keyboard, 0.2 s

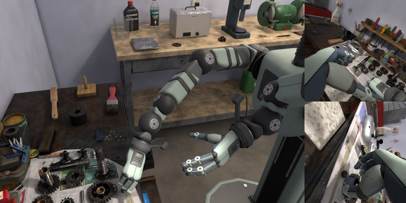R -85 605 436, -49 87 -6, 0 -7 -100, 13, tips 14 21 90, 14 57 92, 5 37 62, -8 34 55. L 90 426 408, -90 33 29, 28 -11 96, 81, tips 13 10 103, 18 -89 104, 3 -89 105, -11 -90 102. Camera 630, 0 57 82, 100 1 0

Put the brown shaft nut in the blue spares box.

R> a8 f13 s3 q1
